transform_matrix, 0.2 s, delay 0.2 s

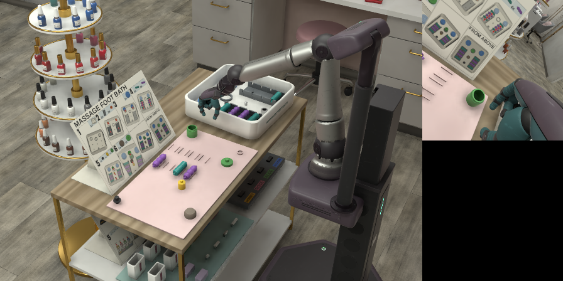R 559 1 122, -1 -1 -100, 100 -1 -1, 20, tips 15 23 124, 15 71 126, 6 44 74, -10 41 66, -21 39 60. Base. Camera -449 1700 1474, 41 -69 -60, -86 -51 0
matrix: 0.006 1.000 -0.005 0.559 1.000 -0.006 -0.009 0.001 -0.009 -0.005 -1.000 0.122; gripper: 0.020; thumb: 0.015 0.023 0.124; index: 0.015 0.071 0.126; middle: 0.006 0.044 0.074; ring: -0.010 0.041 0.066; little: -0.021 0.039 0.060
base: 0.000 0.000 0.000

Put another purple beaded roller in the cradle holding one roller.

matrix: -0.002 1.000 0.001 0.597 1.000 0.002 -0.005 0.118 -0.005 0.001 -1.000 0.116; thumb: 0.015 0.022 0.124; index: 0.015 0.071 0.125; middle: 0.006 0.043 0.074
